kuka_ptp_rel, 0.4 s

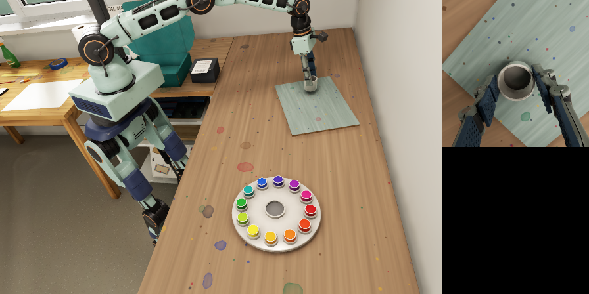R joints -45 74 2 41 -11 57 46, 566 499 75, 20 2 -98, 8 -100 -1, 49. Torso joints 417. Base. Camera 928 -554 745, -49 56 -67, 83 52 -17

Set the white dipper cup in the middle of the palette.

PTP_REL {A1 5.03, A2 -10.85, A3 0.09, A4 16.97, A5 0.08, A6 -6.50, A7 -3.72}
GRIP(39.1)
